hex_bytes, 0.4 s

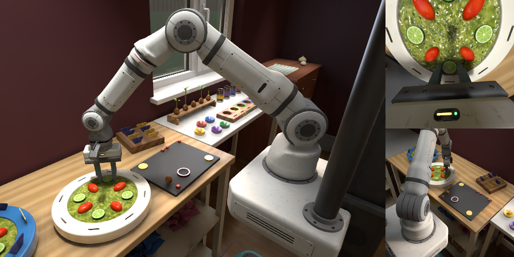R -280 541 678, 1 100 0, -98 1 -19, 36. Base. Camera 1406, 1 45 89, 100 -3 0

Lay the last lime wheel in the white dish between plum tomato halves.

7F87FE884800800800ACA800800800
